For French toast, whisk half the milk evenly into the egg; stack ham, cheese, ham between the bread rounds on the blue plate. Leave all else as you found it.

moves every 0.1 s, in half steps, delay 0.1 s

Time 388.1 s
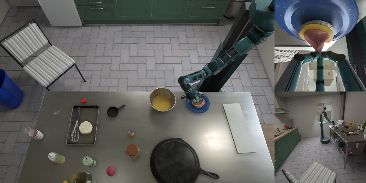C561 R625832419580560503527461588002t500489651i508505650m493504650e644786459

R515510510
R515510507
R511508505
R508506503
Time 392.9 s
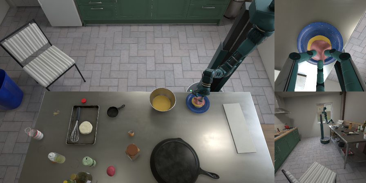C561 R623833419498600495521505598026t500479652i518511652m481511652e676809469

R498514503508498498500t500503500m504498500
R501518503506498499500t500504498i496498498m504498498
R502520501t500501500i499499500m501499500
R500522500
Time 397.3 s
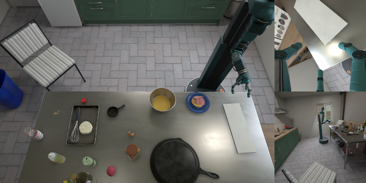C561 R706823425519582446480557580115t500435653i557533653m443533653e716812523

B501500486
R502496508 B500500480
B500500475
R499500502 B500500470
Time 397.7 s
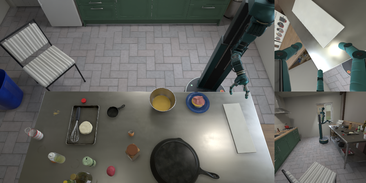C561 R701823424517582446483556581115t500435653i557533653m443533653e716812523

B500500465
B500500460
B500500455
B500500450
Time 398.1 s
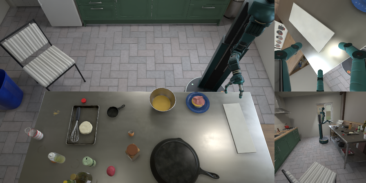C561 R691824425512582445492556582115t500435653i557533653m443533653e716812522

B500500446
B500500441
R498500499 B500500437
B500500433
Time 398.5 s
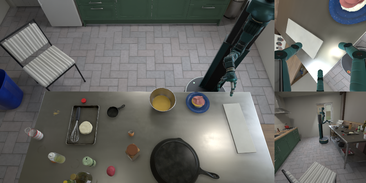C561 R676823430503582443505556582115t500435653i557533653m443533653e716812521

B500500430
R499500502500502500500 B500500426
B500500423
B500500420
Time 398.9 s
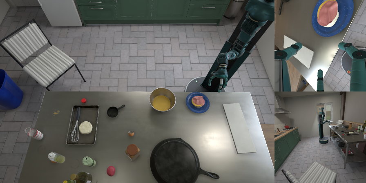C561 R657823439491582444522556579115t500435653i557533653m443533653e716812520

B500500418
B500500416
B500500413
B500500411
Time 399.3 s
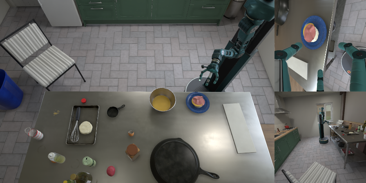C561 R639823454478582448541556572115t500435653i557533653m443533653e716812519

B500500410
B500500409
B500500409
B500500408
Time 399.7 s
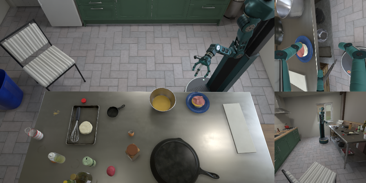C561 R624823475465582455558556559115t500435653i557533653m443533653e715812518

B500500408
B500500408
B500500409
B500500411
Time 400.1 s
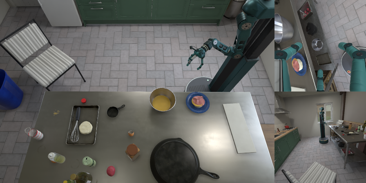C561 R615823499455582466571556542115t500435653i557533653m443533653e714812518

B500500412
B500500414
B500500415
B500500418
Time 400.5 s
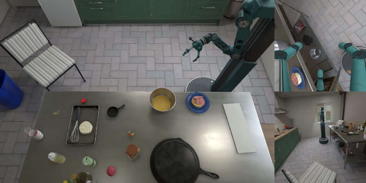C561 R612823524448582478579556523115t500435653i557533653m443533653e712812517

B500500421
B500500424
B500500427
B500500431
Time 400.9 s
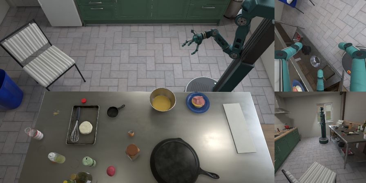C561 R615823546444582491582556505115t500435653i557533653m443533653e711812517

B500500434
B500500438
B500500442
R498500499 B500500447
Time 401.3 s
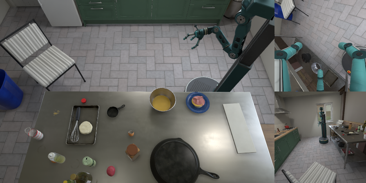C561 R621823563443582501582556489115t500435653i557533653m443533653e710812517

B500500452
B500500456
B500500461
B500500466
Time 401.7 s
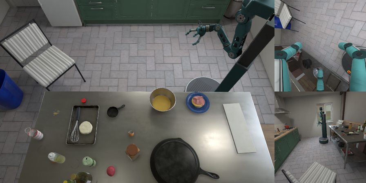C561 R627823575444582509580556478115t500435653i557533653m443533653e709812518

B500500472
B500500477
B500500483
R499500497500498500500 B500500488
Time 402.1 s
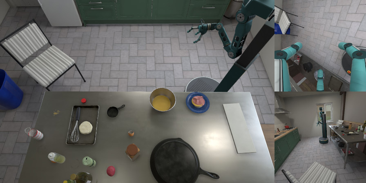C561 R632823582445582513578556472115t500435653i557533653m443533653e709812518

B500500494
B501500499
B504500505
B510500511
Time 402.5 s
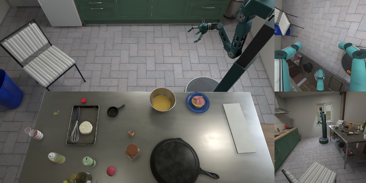C561 R632823583445582514578556472115t500435653i557533653m443533653e709812518

B515500517
B520501522
B525501528
R497500501 B531501532
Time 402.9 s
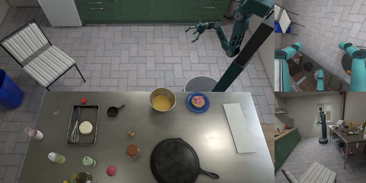C561 R625823583444582511579557476115t500435653i557533653m443533653e705812522

B535501536
B540502542
B544502548
B549502552
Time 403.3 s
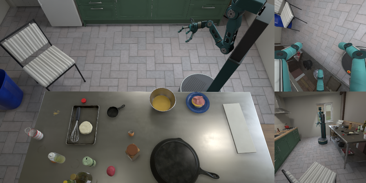C561 R607823583443582504581557485115t500435653i557533653m443533653e695812531

B552503556
B556503561
B560504564
B564504566
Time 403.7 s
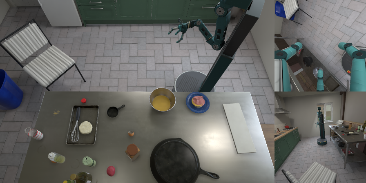C561 R582823580444582495583556498115t500435653i557533653m443533653e678812542

R497502498 B566504570
B569505573
B571505577
B574506578
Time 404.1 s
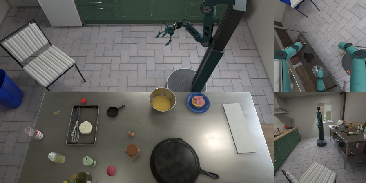C561 R552823570446582483581557516115t500435653i557533653m443533653e655812553

B575506579
B577506581
B577506581
B579506584
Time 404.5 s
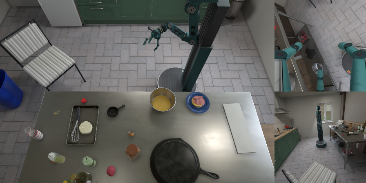C561 R521823552451582471575556534115t500435653i557533653m443533653e625812559

B579507584
B579507584
B578507583
B578506581
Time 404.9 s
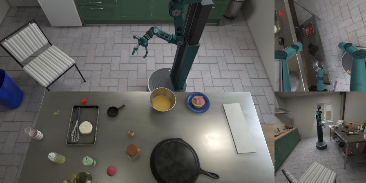C561 R494824526460582460565556551115t500435653i557533653m443533653e594812558

B577506581
B576506580
B574506579
B572506575
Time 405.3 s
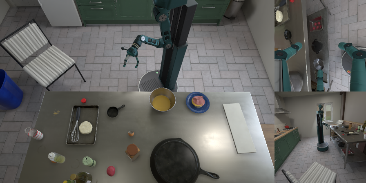C561 R475824495470582452551556565115t500435653i557533653m443533653e564812549

B569506573
B566505569
B563505564
B560504561
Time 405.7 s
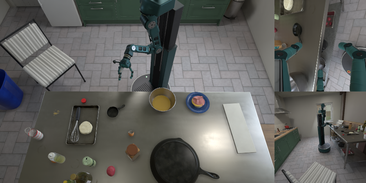C561 R465824464481583447536556574115t500435653i557533653m443533653e539812536

B556504557
B552503552
B549503548
R502498501 B544503543
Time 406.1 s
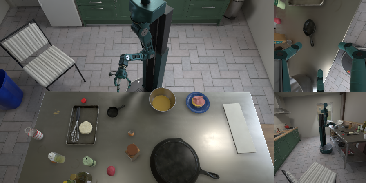C561 R462824437491582444522556580115t500435653i557533653m443533653e522812521

B540502538
B535502531
B530501527
R501500503 B525501522
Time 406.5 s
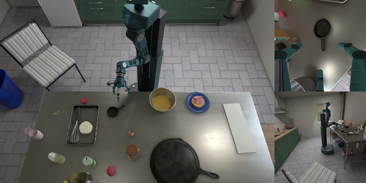C561 R462824418498583444512556582115t500435653i557533653m443533653e511812508

B520501516
B516501512
R501498503 B510500507
B505500503
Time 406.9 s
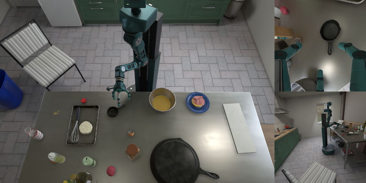C561 R463824410501583443508556582115t500435653i557533653m443533653e506812501

hold
hold
hold
hold
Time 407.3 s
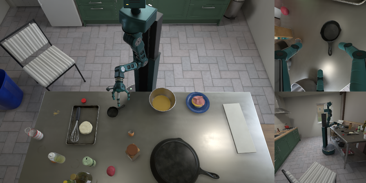C561 R462823410501582443508556582115t500435653i557533653m443533653e506812500

hold
hold
hold
R500500500
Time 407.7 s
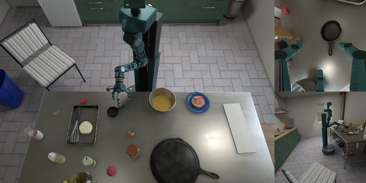C561 R462823409501582443508556582115t500435653i557533653m443533653e506812500

hold
hold
R455506469506504499500
R410512441511508498500
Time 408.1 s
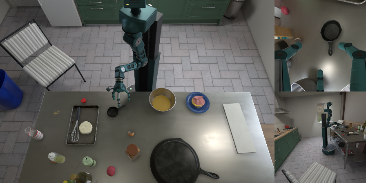C561 R462824409501583444508556582115t500435653i557533653m443533653e506812500

R384514424517510496500
R382514425520512494500
R384510424522512495500
R387508424524512496500
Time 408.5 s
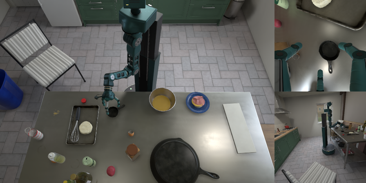C561 R439827394500589454516545588115t500435653i557533653m443533653e486815480

R390506423525512497500
R391506422525514497500
R389504420522514499500
R389502425519514503500
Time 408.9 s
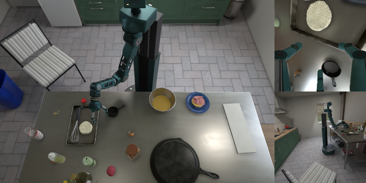C561 R416828379500596471525528593115t500435653i557533653m443533653e465807458

R396498439515512507500
R410494452512510507500
R432496469507506507500
R458496480503504507500
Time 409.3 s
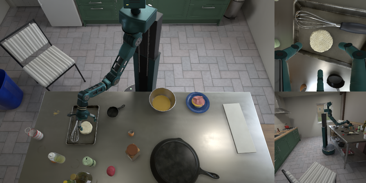C561 R396828367496598482532519593115t500435653i557533653m443533653e449792441

R481502493
R495500497
hold
hold
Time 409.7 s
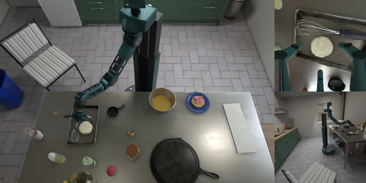C561 R392828365494598482532519593115t500435653i557533653m443533653e446787438

hold
hold
R500506500
R500518500e500518500
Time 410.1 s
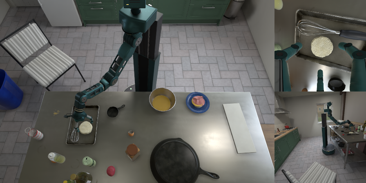C561 R392828365493598482532519593115t500435653i557533653m443533653e446787438

R502536501e500536500
R502546501e500546500
R500544500e500544500
R498536499e498540499
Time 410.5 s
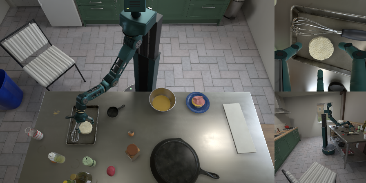C561 R392835365493598482532519593115t500435653i557533653m443533653e446793438

R500520500e498526499
R500506500
hold
hold
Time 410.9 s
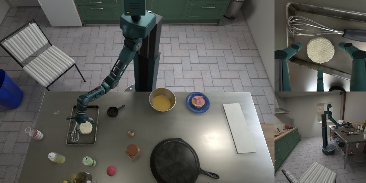C561 R392839365493598482532519593115t500435653i557533653m443533653e446799438

hold
R500508493510494495500
R500516488521490492500
R500522486521490492500
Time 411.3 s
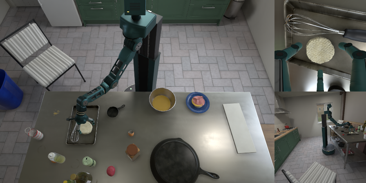C561 R392840364496599486530514594115t500435653i557533653m443533653e445797437

R501532491518494495500
R500538496514496497500
R501536498510498499500
R500522500
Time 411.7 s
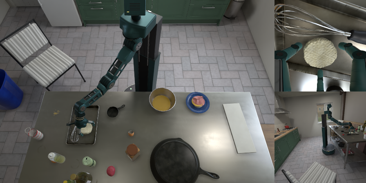C561 R392847363500600499526501596115t500435653i557533653m443533653e441787430

hold
hold
Rt500505500i498499500m502499500
Rt500511500i493496500m507496500
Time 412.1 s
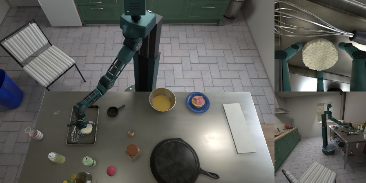C561 R392849363500600500526500596115t500435653i557533653m443533653e441785429

Rt500513500i490494500m510494500
R500502500t500508500i490494500m510494500
Ri496498500m504498500
R500500500t500502500i496498500m504498500
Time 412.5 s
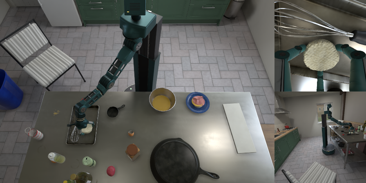C561 R392849363500600500526500596093t500447653i548528653m452528653e441785429

Rt500493500i498499500m502499500
Rt500500499i491495499m509495499
Rt500502499i491495499m509495499
hold
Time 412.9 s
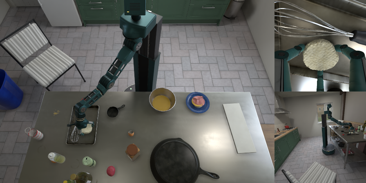C561 R392849363500600500526500596088t500444652i544525652m456525652e441785429

Rt500505500i493496500m507496500
Rt500505500i493496500m507496500
Rt500505500m507496500
Rt500504500
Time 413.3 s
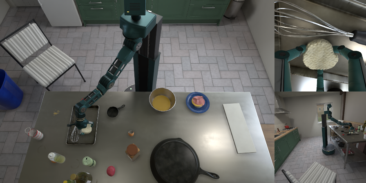C561 R392849363500600500526500596077t500449652i539522652m461522652e441785429

Rm504498500
R500498500i497498500
R500486500m502499500
R500472500498500499500i498499500
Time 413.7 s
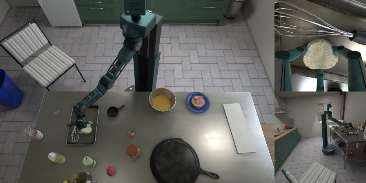C561 R392848363500600500526500596075t500450652i538522653m462522653e441785429

R500450500492500502500
R506436502486500503500t500501500
R529436502485494502500
R555446499489486498500
